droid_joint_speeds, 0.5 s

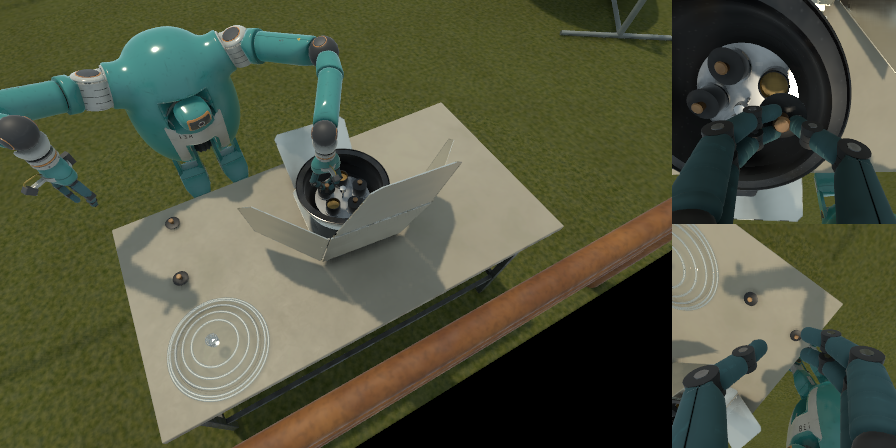R joints 113 92 -77 105 -66 102 6, 408 -341 401, 1 1 -100, -83 -56 -1, 33, tips 0 -26 146, 12 25 147, -12 24 147. L joints 102 65 -91 79 -76 80 -62, 553 295 223, -1 0 -100, -9 -100 0, 6, tips 0 13 144, 12 -10 146, -12 -10 146. Torso joints 468. Base. Camera 1215 -30 1185, -46 25 -85, 48 88 0

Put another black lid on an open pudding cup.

[0.00, 0.00, 0.00, 0.00, 0.00, 0.00, 0.00, 0.74, 0.000, 0.000, 0.000, 0.000, 0.000, 0.000, 0.000, 0.000, 0.000, -0.17, -0.07, -0.02, -0.13, -0.06, -0.15, -0.07, 1.00, 0.000, 0.000, 0.000, 0.000, 0.000, 0.000, 0.000, 0.000, 0.000, 0.000, 0.000, 0.000, 0.000]
